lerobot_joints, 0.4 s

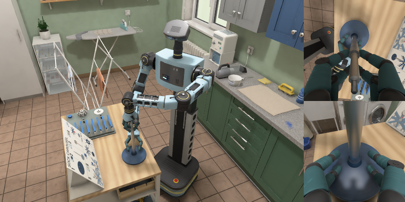R joints 7 18 -38 88 33 -23 74, 516 -11 44, 65 58 -49, 67 -74 0, 55, tips 19 -36 131, 19 36 131, -19 36 131, -19 -37 130. L joints 83 5 -83 65 81 -92 -143, 524 -15 235, 0 0 -100, 93 -37 0, 15, tips 19 16 130, 19 -16 131, -19 -5 130, -19 5 130. Torso joints 852. Base. Camera 1239 735 1155, -64 -52 -57, -63 78 -1
{"right_j1.pos": 7.1, "right_j2.pos": 18.2, "right_j3.pos": -38.3, "right_j4.pos": 87.9, "right_j5.pos": 33.0, "right_j6.pos": -23.0, "right_j7.pos": 73.6, "right_grip.pos": 50, "right_thumb_x.pos": 18.7, "right_thumb_y.pos": -36.0, "right_thumb_z.pos": 131.1, "right_index_x.pos": 18.6, "right_index_y.pos": 35.7, "right_index_z.pos": 131.3, "right_middle_x.pos": -18.6, "right_middle_y.pos": 36.3, "right_middle_z.pos": 130.9, "right_ring_x.pos": -18.6, "right_ring_y.pos": -37.0, "right_ring_z.pos": 130.4, "left_j1.pos": 82.5, "left_j2.pos": 4.8, "left_j3.pos": -83.1, "left_j4.pos": 64.5, "left_j5.pos": 80.6, "left_j6.pos": -92.3, "left_j7.pos": -142.7, "left_grip.pos": 14, "left_thumb_x.pos": 18.6, "left_thumb_y.pos": 15.6, "left_thumb_z.pos": 129.5, "left_index_x.pos": 18.6, "left_index_y.pos": -15.8, "left_index_z.pos": 130.8, "left_middle_x.pos": -18.6, "left_middle_y.pos": -4.8, "left_middle_z.pos": 129.7, "left_ring_x.pos": -18.6, "left_ring_y.pos": 4.9, "left_ring_z.pos": 129.7, "t1.pos": 851.8, "forward.pos": 0.0, "left.pos": 0.0, "turn_left.pos": 0.0}

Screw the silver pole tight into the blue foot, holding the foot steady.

{"right_j1.pos": 7.5, "right_j2.pos": 18.3, "right_j3.pos": -38.7, "right_j4.pos": 87.1, "right_j5.pos": 33.9, "right_j6.pos": -22.8, "right_j7.pos": 73.5, "right_grip.pos": 50, "right_thumb_x.pos": 18.7, "right_thumb_y.pos": -35.8, "right_thumb_z.pos": 131.1, "right_index_x.pos": 18.6, "right_index_y.pos": 37.0, "right_index_z.pos": 131.1, "right_middle_x.pos": -18.6, "right_middle_y.pos": 40.0, "right_middle_z.pos": 131.6, "right_ring_x.pos": -18.6, "right_ring_y.pos": -36.5, "right_ring_z.pos": 130.8, "left_j1.pos": 83.6, "left_j2.pos": 6.3, "left_j3.pos": -85.0, "left_j4.pos": 67.0, "left_j5.pos": 82.6, "left_j6.pos": -91.5, "left_j7.pos": -162.8, "left_grip.pos": 21, "left_thumb_x.pos": 18.7, "left_thumb_y.pos": 20.3, "left_thumb_z.pos": 129.8, "left_index_x.pos": 18.6, "left_index_y.pos": -20.4, "left_index_z.pos": 131.1, "left_middle_x.pos": -18.6, "left_middle_y.pos": -9.7, "left_middle_z.pos": 130.0, "left_ring_x.pos": -18.6, "left_ring_y.pos": 9.8, "left_ring_z.pos": 130.0, "t1.pos": 851.8, "forward.pos": 0.0, "left.pos": -0.1, "turn_left.pos": 0.0}
